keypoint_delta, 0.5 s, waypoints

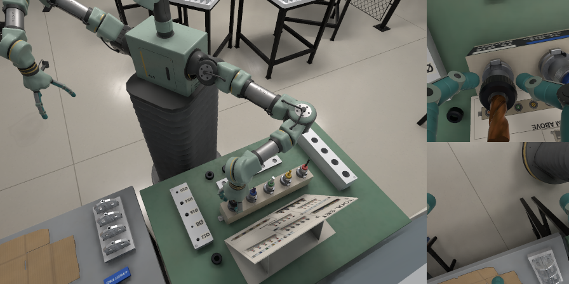R -655 726 740, 0 100 0, 87 0 -49, 142, tips 0 -82 147, 71 41 147, -71 41 147. L 87 909 388, 0 100 0, 70 0 72, 48, tips 0 32 147, 28 -16 147, -28 -16 147. Base. Camera 1044, 1 80 59, 100 -1 0

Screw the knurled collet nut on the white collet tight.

R500500500500500500500500500 L501499500488501497510501502t500495500i496503500m504503500 B500500500
